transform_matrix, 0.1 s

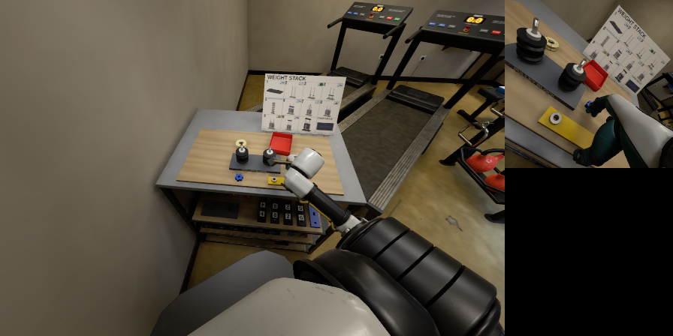R 368 -386 948, 0 0 -100, 83 -56 0, 71, tips 15 4 124, 24 90 126, 7 90 125, -10 41 66, -21 39 60. Base. Head -28 49. Camera 62 -42 1506, 57 -31 -76, -47 -88 0
matrix: 0.559 0.829 0.002 0.368 0.829 -0.559 -0.003 -0.386 -0.002 0.004 -1.000 0.948; gripper: 0.071; thumb: 0.015 0.004 0.124; index: 0.024 0.090 0.126; middle: 0.007 0.090 0.125; ring: -0.010 0.041 0.066; little: -0.021 0.039 0.060
base: 0.000 0.000 0.000
head: -0.494 0.861

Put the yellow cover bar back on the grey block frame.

matrix: 0.552 0.834 0.002 0.368 0.834 -0.552 -0.002 -0.386 -0.001 0.002 -1.000 0.921; gripper: 0.061; thumb: 0.015 0.009 0.124; index: 0.024 0.086 0.126; middle: 0.007 0.085 0.125; ring: -0.010 0.041 0.065; little: -0.022 0.039 0.059
